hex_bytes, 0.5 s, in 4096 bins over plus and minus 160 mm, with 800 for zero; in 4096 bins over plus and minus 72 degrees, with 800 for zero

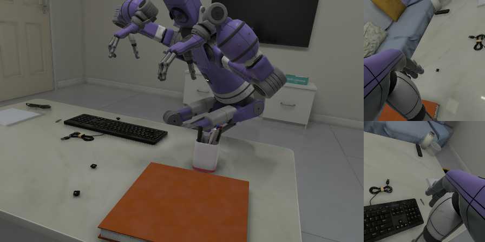R -240 127 1204, 0 100 0, -90 0 -43, 92, tips 15 -12 123, 19 106 124, 4 84 123, -13 90 122. L -1 146 894, 0 100 0, 90 0 43, 96, tips 15 12 123, 21 -106 124, 4 -106 125, -13 -107 122. Camera 890, 3 32 95, 100 -8 0

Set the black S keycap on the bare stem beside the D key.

8008008008008008004108008008007EE80080081870F64181F6B5596800800800800800800000800800800800800800800800800800800800
